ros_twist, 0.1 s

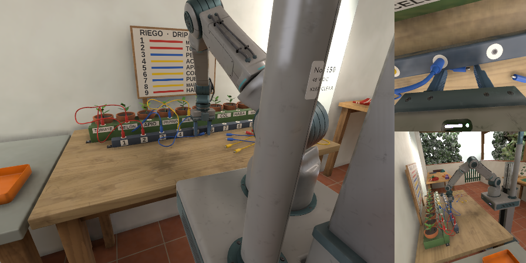R 593 -11 17, 0 1 -100, -4 -100 -1, 56. Base. Camera -228 299 367, 88 -30 -36, -32 -95 1

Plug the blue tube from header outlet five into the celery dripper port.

twist: {linear: {x: 0.001, y: 0.001, z: 0.006}, angular: {x: -0.05, y: 0.05, z: 0.00}}
gripper: {position: 0.041}
cmd_vel: {linear: {x: 0.000, y: 0.000}, angular: {z: 0.00}}
